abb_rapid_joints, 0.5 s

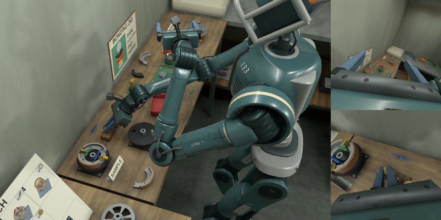R joints 50 -2 -59 60 -154 49 20, 614 104 869, 57 40 -72, 57 -82 0, 10. L joints 54 11 -28 134 -126 71 19, 376 -55 1298, 40 -91 -7, -92 -40 2, 110. Torso joints 441. Base. Camera 102 923 1888, 22 -68 -70, -95 -31 0
T_ROB_R: MoveAbsJ [49.5,-2.1,-59.3,60.2,-153.7,49.4,19.9], vmax, fine, tool0;
T_ROB_R: g_MoveTo 9.6;
T_ROB_L: MoveAbsJ [53.5,10.9,-28.0,133.5,-125.9,71.4,18.9], vmax, fine, tool0;
T_ROB_L: g_MoveTo 110.0;
Set_torso [441.4];
Set_base [0.0,0.0,0.0];

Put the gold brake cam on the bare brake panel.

T_ROB_R: MoveAbsJ [50.4,-1.6,-58.9,62.6,-153.3,51.9,20.3], vmax, fine, tool0;
T_ROB_R: g_MoveTo 0.0;
